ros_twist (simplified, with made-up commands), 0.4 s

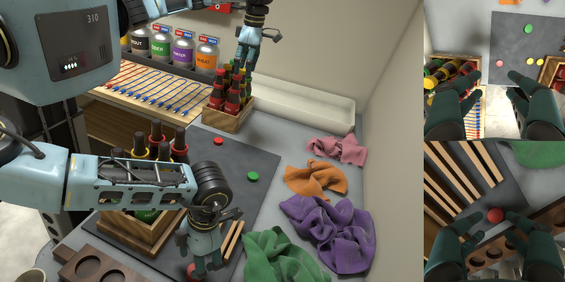R 547 -170 74, -1 0 -100, 81 -58 -1, 35, tips 19 -26 131, 19 25 131, -19 26 131, -19 -25 131. L 430 350 311, 0 0 -100, 6 -100 0, 42, tips 19 29 131, 19 -29 132, -19 -29 131, -19 29 131. Base. Camera 651 -456 608, -28 76 -59, 90 42 11

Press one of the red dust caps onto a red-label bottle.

right_twist: {linear: {x: 0.001, y: 0.000, z: -0.005}, angular: {x: 0.00, y: 0.00, z: 0.00}}
right_gripper: {position: 0.035}
right_thumb: {thumb_x: 0.000, thumb_y: 0.000, thumb_z: 0.000}
right_index: {index_x: 0.000, index_y: 0.000, index_z: 0.000}
right_middle: {middle_x: 0.000, middle_y: 0.000, middle_z: 0.000}
right_ring: {ring_x: 0.000, ring_y: 0.000, ring_z: 0.000}
left_twist: {linear: {x: 0.000, y: 0.000, z: 0.000}, angular: {x: 0.00, y: 0.00, z: 0.00}}
left_gripper: {position: 0.042}
left_thumb: {thumb_x: 0.000, thumb_y: 0.000, thumb_z: 0.000}
left_index: {index_x: 0.000, index_y: 0.000, index_z: 0.000}
left_middle: {middle_x: 0.000, middle_y: 0.000, middle_z: 0.000}
left_ring: {ring_x: 0.000, ring_y: 0.000, ring_z: 0.000}
cmd_vel: {linear: {x: 0.000, y: 0.000}, angular: {z: 0.000}}
